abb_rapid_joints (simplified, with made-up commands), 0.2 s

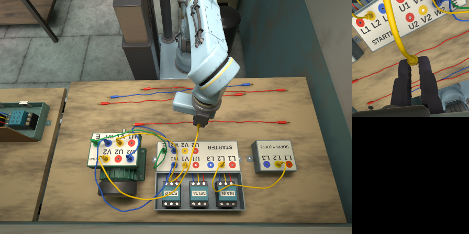R joints 87 22 -1 59 -38 108 -18, 64 -538 241, -6 -17 -98, -96 27 1, 10. Torso joints 291. Base. Camera 13 -753 779, -3 40 -92, 100 -1 -4
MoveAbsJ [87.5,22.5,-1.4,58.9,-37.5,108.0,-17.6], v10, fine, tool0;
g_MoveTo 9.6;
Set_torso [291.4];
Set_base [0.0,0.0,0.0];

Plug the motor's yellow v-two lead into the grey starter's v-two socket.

MoveAbsJ [90.4,20.7,-0.3,65.5,-30.4,90.8,-16.2], v200, fine, tool0;
g_MoveTo 0.3;
